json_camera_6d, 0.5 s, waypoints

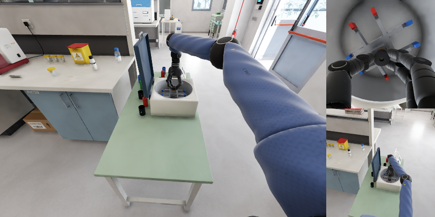R 92 -181 1075, 0 76 65, -80 -38 46, 24, tips 0 -24 176, 15 23 178, -15 22 178. Base. Head -11 40. Camera 733, 0 -76 -65
{"arm": {"position": [0.092, -0.181, 1.075], "rotation": [-0.595, 0.521, -0.611, -0.803, -0.382, 0.457], "gripper": 0.024, "thumb": [0.000, -0.024, 0.176], "index": [0.015, 0.023, 0.178], "middle": [-0.015, 0.022, 0.178]}, "base": [0.000, 0.000, 0.000], "head": [-0.192, 0.698]}

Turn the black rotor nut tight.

{"arm": {"position": [0.092, -0.180, 1.074], "rotation": [-0.951, 0.203, -0.235, -0.311, -0.611, 0.728], "gripper": 0.009, "thumb": [0.000, 0.000, 0.167], "index": [0.015, 0.005, 0.172], "middle": [-0.015, 0.004, 0.171]}, "base": [0.000, 0.000, 0.000], "head": [-0.190, 0.698]}
